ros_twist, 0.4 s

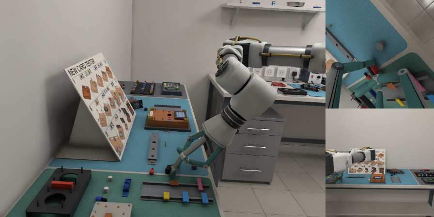R 542 -16 8, 56 -4 -83, -33 90 -27, 42, tips 0 -20 199, -36 -21 140, -17 10 200. Base. Camera 486 633 398, 16 -94 -31, -98 -19 6

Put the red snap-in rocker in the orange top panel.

twist: {linear: {x: 0.001, y: -0.001, z: 0.035}, angular: {x: 0.00, y: 0.00, z: 0.00}}
gripper: {position: 0.026}
thumb: {thumb_x: 0.000, thumb_y: 0.000, thumb_z: 0.000}
index: {index_x: 0.000, index_y: 0.000, index_z: 0.000}
middle: {middle_x: 0.000, middle_y: 0.000, middle_z: 0.000}
cmd_vel: {linear: {x: 0.000, y: 0.000}, angular: {z: 0.000}}
